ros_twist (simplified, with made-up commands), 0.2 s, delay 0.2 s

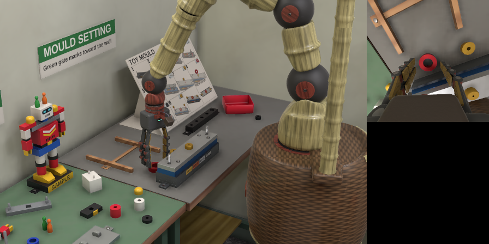R 520 -99 47, 0 0 -100, -66 -75 0, 69. Base. Camera 149 1698 1017, 14 -90 -42, -99 -15 0

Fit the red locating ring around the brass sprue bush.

twist: {linear: {x: 0.001, y: 0.001, z: -0.012}, angular: {x: 0.00, y: 0.00, z: 0.00}}
gripper: {position: 0.069}
cmd_vel: {linear: {x: 0.000, y: 0.000}, angular: {z: 0.00}}
